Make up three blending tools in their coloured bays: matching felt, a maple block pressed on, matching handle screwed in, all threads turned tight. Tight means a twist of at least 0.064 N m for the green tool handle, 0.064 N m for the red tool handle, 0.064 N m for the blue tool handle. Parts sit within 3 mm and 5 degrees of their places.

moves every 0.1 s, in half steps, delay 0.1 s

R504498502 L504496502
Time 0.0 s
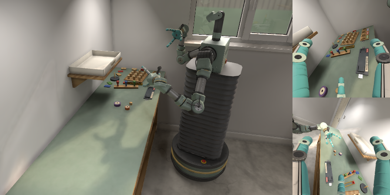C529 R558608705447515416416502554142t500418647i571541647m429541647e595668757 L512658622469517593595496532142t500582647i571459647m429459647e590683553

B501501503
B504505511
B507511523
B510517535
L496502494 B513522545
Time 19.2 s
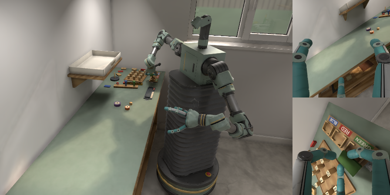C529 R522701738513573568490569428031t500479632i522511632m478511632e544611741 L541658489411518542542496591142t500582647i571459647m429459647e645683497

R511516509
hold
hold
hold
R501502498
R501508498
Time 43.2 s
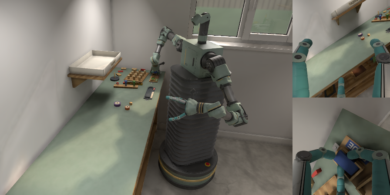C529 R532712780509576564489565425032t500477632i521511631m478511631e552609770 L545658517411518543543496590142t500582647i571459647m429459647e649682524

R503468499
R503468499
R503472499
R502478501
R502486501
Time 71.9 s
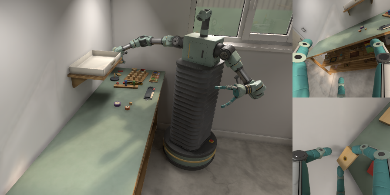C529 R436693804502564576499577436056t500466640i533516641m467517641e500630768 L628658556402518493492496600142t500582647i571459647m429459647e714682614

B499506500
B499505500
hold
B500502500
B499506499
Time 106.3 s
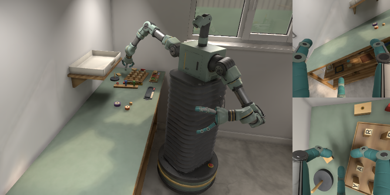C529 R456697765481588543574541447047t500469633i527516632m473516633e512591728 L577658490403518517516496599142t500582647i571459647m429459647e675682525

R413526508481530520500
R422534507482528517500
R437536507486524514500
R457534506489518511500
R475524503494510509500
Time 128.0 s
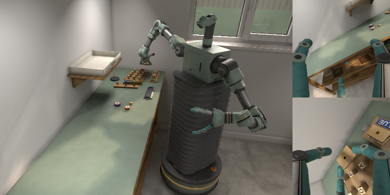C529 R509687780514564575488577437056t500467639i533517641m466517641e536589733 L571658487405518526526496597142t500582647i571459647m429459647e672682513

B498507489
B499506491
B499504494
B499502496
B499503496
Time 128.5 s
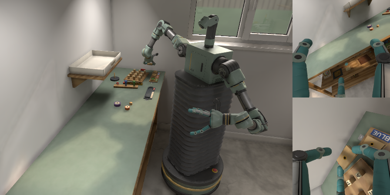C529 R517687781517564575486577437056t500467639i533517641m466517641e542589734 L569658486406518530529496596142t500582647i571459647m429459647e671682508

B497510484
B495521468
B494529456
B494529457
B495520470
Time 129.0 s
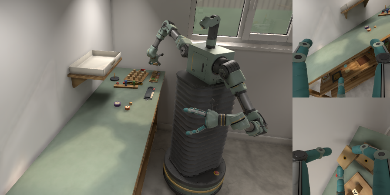C529 R536688784523564573481576438056t500467639i533517641m466517641e558588733 L563658486409518537537496593142t500582647i571459647m429459647e667682498

hold
hold
hold
hold
hold
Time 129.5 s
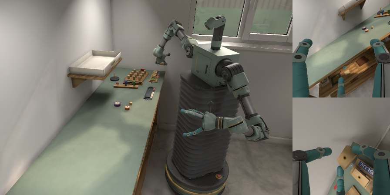C529 R548688784527564572478577439056t500467639i533517641m466517641e567589733 L560658484411518542542496591142t500582647i571459647m429459647e664682492

hold
R507492494
hold
hold
hold
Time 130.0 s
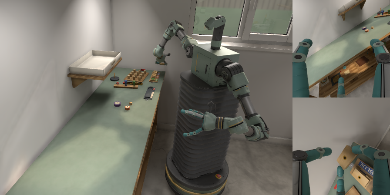C529 R549687783527564572478577440056t500467639i533517641m466517641e567589733 L561658483411517542542496591142t500582647i571459647m429459647e665682492

hold
hold
R502496494500496500500
R498498488500490500500
R495500481500482500500
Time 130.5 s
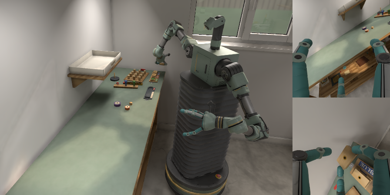C529 R549687783527564572478577440056t500467639i533517641m466517641e567589733 L561658484411518542542496591142t500582647i571459647m429459647e665682492

R491500475500474500500
R489500469499468502500
R486500464499462502500
R486502460500460500500
R484504459500458500500
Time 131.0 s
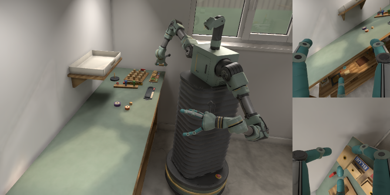C529 R546688778511564576491576436056t500467639i533517641m466517641e569586732 L561658484411518542542496591142t500582647i571459647m429459647e665682492

R484504459500458500500
R484504461498458499500
R485504462498458499500
R485504462500458500500
R485504462499458502500
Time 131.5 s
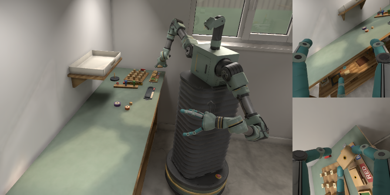C529 R540689769486565575513576436056t500467639i533517641m466517641e571585732 L561658484411518542542496591142t500582647i571459647m429459647e665682492

R484504461499456502500
R484504461498456499500
R484506461498458499500
R483506463500458500500
R485506464500458500500e513506505
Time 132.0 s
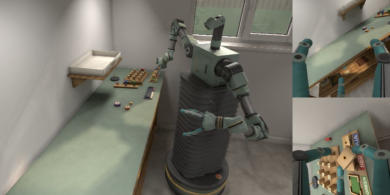C529 R536691759462566565534575444056t500467639i533517641m466517641e573585733 L561658484411518542542496591142t500582647i571459647m429459647e665682492

R485506464500458500500
R485508464498458499500
R483508463498458499500
R483508463498458499500
R483510463500458500500
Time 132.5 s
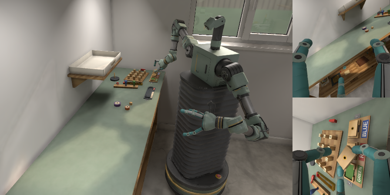C529 R531693750443566549551575457056t500467639i533517641m466517641e575586734 L561658484411518542542496591142t500582647i571459647m429459647e665683492

R483510463500458500500
R483514463500456500500
R482516465500458500500
R485520468500462500500
R486520471498468499500
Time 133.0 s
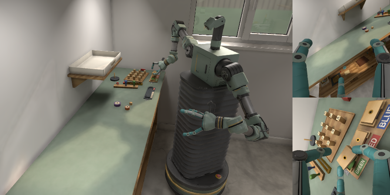C529 R526697741430567527562575476056t500467639i533517641m466517641e574588734 L561658484411518542542496591142t500582647i571459647m429459647e665683492

R491518479500476500500
R495514487500484500500
R499506493500492500500
R501500498
hold
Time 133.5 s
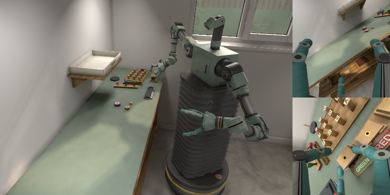C529 R523701736427567514566574488056t500467639i533517641m466517641e572592735 L561658484411518542542496591142t500582647i571459647m429459647e665683492

hold
R500502500
R500508500500498500500
R499516497
R501520498
R501522498
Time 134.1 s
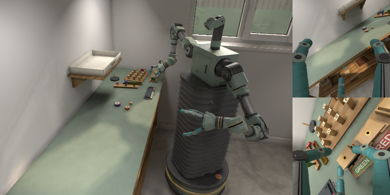C529 R523703736427567513566574488056t500467639i533517641m466517641e572594736 L561658484411518542542496591142t500582647i571459647m429459647e665683492

R500520500501500498500
R501516498
R501510498
hold
hold
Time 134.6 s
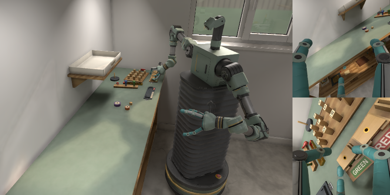C529 R523707736428568513567574488056t500467639i533517641m466517641e570598736 L561658484411518542542496591142t500582647i571459647m429459647e665683492

hold
R503496499t500499501i495500499m506500499
R504492500t500496503i498502502m502502502
R504490500t500493505i502504504m498504504
R504488502i503504504m497504504
R502484501t500496502m497504503
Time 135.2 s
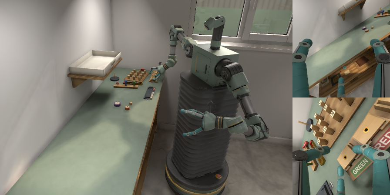C529 R523706736428568513567574488063t500461643i535519643m465519643e570597736 L561658484411518542542496591142t500582647i571459647m429459647e665683492

R502478501t500497501i503503502
R500474500i501501500m500501500
R503476499t500499500m500500499
R503484499
hold
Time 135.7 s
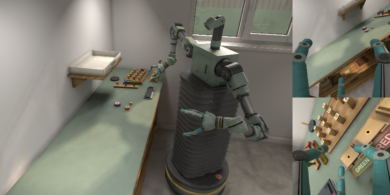C529 R523702736428568513567574489069t500457645i537521645m463522645e572593735 L561658484411518542542496591142t500582647i571459647m429459647e665683492

R502496501
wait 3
R500498500t500503496i496498495m504497495
R500500500499500497500t500508493i489494488m511493488
R498504499t500512489i490494489m511494489
R497504501498500495500t500511491i491495493m509495493
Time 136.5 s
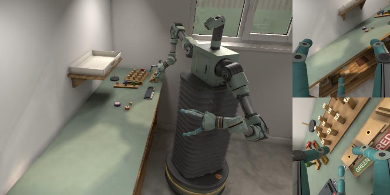C529 R523702736428568513567573488053t500463639i529517637m471517637e572592735 L561658484411518542542496591142t500582647i571459647m429459647e665683492

R497506501499500493500t500507495i492495498m508495498
R497506501499500493500i489494499m511494499
R497506501499500493500t500503500i493496500m509495500
R496506500499500493500t500505500i495497500m504497500
R496504500499500493500t500507500i497498500m502498500
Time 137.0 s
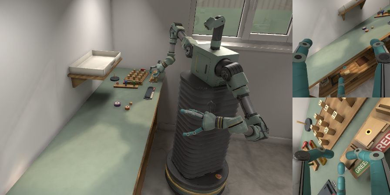C529 R522704736432572512571569487027t500474633i517510633m484509633e571592735 L561658484411518542542496591142t500582647i571459647m429459647e665683492

R497504501499500493500t500505500m501499500
R497506501499500493500t500504500
R497506501500500494500t500504500
R498510499500500496500t500502498i497498498m504498498
R500514500t500502500i500500499m501500500
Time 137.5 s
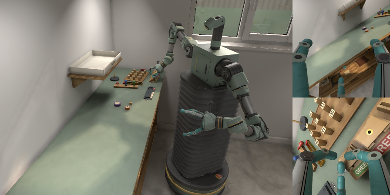C529 R521706736436576511575565487018t500482633i514508633m485508633e569592734 L561658484411518542542496591142t500582647i571459647m429459647e665683492

R500516500i501500500m500501500
R502516501i501501501
R502516501t500501500
R503518499m499501501
R503520499
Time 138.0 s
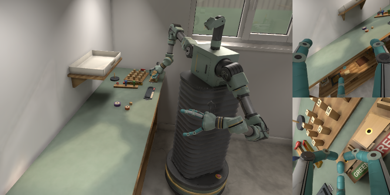C529 R520709736436576511575565487015t500483633i514506632m486506631e568595735 L561658484411517542542496591142t500582647i571459647m429459647e665683492

R500520500499500497500i500504502m499504503
Ri501505502m498506503
R499518502i501506503
Rm497507504
Ri501507504m497508505
Ri501508504m497509505
Ri502509504m496510505
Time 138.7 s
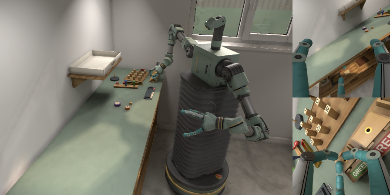C529 R521710736437577511576564487014t500484633i514503631m486503631e568596735 L561658483411517542542495591142t500582647i571459647m429459647e664683492

R500512500i502510504m496511505
R500506500i502510504m496511505
R500496500i502511504m496512505
R502486501t500499500i502512504m496513505
R503476499i503510503
R504470500t500496500i505509502m494510503
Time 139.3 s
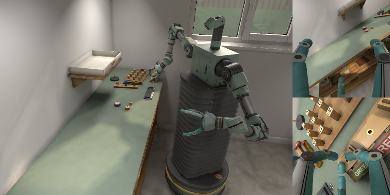C529 R520708736437577511576564487021t500483633i514512634m485512634e568594735 L561658484411518542542496591142t500582647i571459647m429459647e665683492

R503470499t500488501i512507499m487511499
R502476501t500488501i510500498m491500497
R503486499t500492500i506497498m495496497
Rt500497499i502496498m499494498
hold
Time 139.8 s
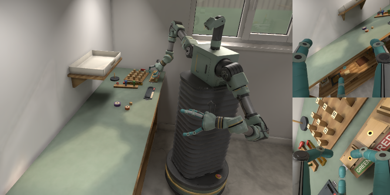C529 R520703736437577511576564487045t500471633i526517633m474517633e570589734 L561658484411518542542496591142t500582647i571459647m429459647e665683492

Ri500499500
Rm501499500
R502496501
Re517504507
Re535510514
Re551514518
Re553518517
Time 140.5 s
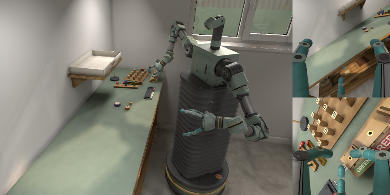C529 R520703736437577511576564487043t500470632i526515633m475515633e573589735 L561658484411518542542496591142t500582647i571459647m429459647e665682492

Re550520516
Re550520514
R501496498e547520513
R501498498499500502500e545524512
Re543522511
